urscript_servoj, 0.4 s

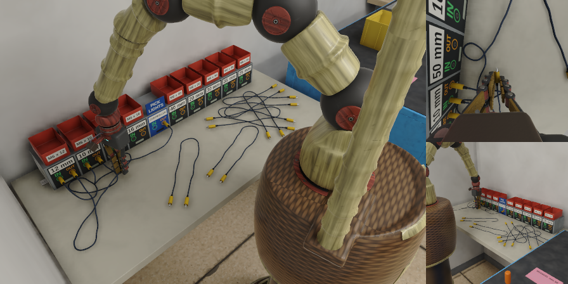R joints -12 45 34 69 0 31 98, 670 134 44, 1 0 -100, -100 -5 -1, 11. Torso joints 422. Base. Camera -44 602 883, 43 -60 -68, -82 -57 -2
servoj([-0.2039, 0.7895, 0.5875, 1.1989, 0.0044, 0.5497, 1.7163])
rq_move(233)
set_torso([0.422])
set_base([0.000, 0.000, 0.0000])

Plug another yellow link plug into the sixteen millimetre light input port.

servoj([-0.1319, 0.7208, 0.5888, 1.2482, 0.0019, 0.5733, 1.1099])
rq_move(255)
set_base([0.000, 0.000, 0.0001])
